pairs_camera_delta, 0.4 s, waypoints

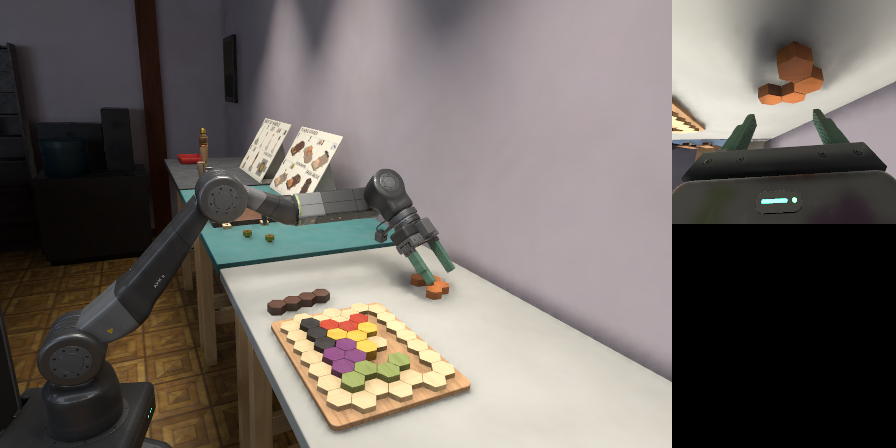R 225 105 955, 52 83 -22, 64 -20 74, 82. Camera 1245, 3 -96 -29

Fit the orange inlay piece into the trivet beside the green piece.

position x=-1 y=+25 z=+6 rotation rx=+0.3 ry=+0.1 rz=-0.2
